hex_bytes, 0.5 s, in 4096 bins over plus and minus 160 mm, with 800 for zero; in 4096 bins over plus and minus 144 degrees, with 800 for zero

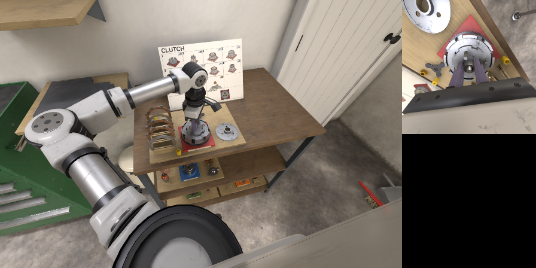R -21 487 450, 0 100 0, -27 0 -96, 23. Camera 582, 0 77 64, 100 0 0

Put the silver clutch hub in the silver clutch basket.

7FE8008A3800800800FFF
